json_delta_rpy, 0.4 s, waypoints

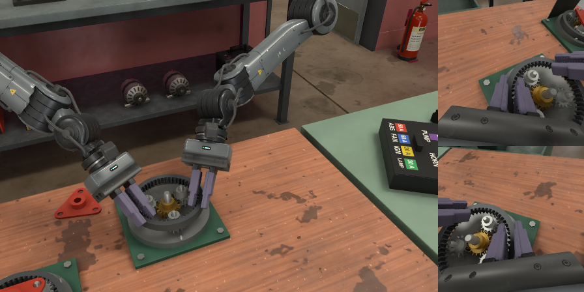R 372 -204 70, 66 38 -65, 50 -87 0, 16. L 378 -90 69, 61 -46 -65, -60 -80 1, 16. Base. Camera 944 -291 658, -74 32 -60, 40 92 0

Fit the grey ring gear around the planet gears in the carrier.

{"right": {"position": {"x": 0.9, "y": 0.9, "z": -13.4}, "rotation": {"roll": 0.3, "pitch": 0.5, "yaw": 0.3}, "grip": 0.00}, "left": {"position": {"x": 0.7, "y": 0.5, "z": -12.1}, "rotation": {"roll": 0.1, "pitch": 0.3, "yaw": 0.0}, "grip": 0.00}, "base": {"forward": 0.0, "left": 0.1, "turn_left": 0.0}}
